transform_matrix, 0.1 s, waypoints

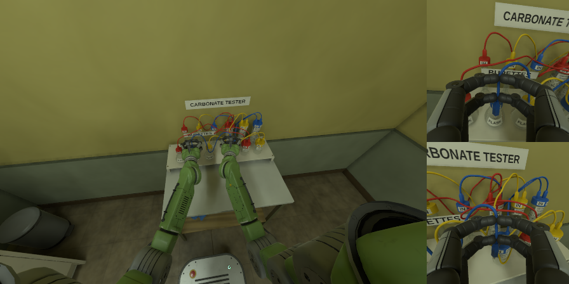R 674 -188 242, 95 -25 -20, -24 -97 6, 0, tips 19 -9 132, 18 6 132, -18 5 132, -18 -11 132. L 676 38 242, 98 -3 -21, -2 -100 6, 0, tips 18 9 131, 18 -5 132, -18 -8 132, -18 8 132. Base. Camera 110 -11 830, 68 -9 -73, -13 -99 0
right matrix: 0.214 -0.242 0.946 0.674 0.011 -0.968 -0.250 -0.188 0.977 0.064 -0.205 0.242; gripper: 0.000; thumb: 0.019 -0.009 0.132; index: 0.018 0.006 0.132; middle: -0.018 0.005 0.132; ring: -0.018 -0.011 0.132
left matrix: 0.209 -0.015 0.978 0.676 0.059 -0.998 -0.028 0.038 0.976 0.063 -0.207 0.242; gripper: 0.000; thumb: 0.018 0.009 0.131; index: 0.018 -0.005 0.132; middle: -0.018 -0.008 0.132; ring: -0.018 0.008 0.132
base: 0.000 0.000 0.000

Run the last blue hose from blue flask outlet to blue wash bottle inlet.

right matrix: 0.029 -0.240 0.970 0.719 0.064 -0.968 -0.241 -0.199 0.998 0.069 -0.013 0.235; thumb: 0.019 -0.001 0.127; index: 0.018 -0.005 0.125; middle: -0.018 -0.006 0.125; ring: -0.018 0.001 0.125
left matrix: 0.022 -0.019 1.000 0.720 0.061 -0.998 -0.020 0.030 0.998 0.061 -0.021 0.235; thumb: 0.019 0.003 0.128; index: 0.018 0.005 0.125; middle: -0.018 0.004 0.126; ring: -0.018 -0.003 0.126
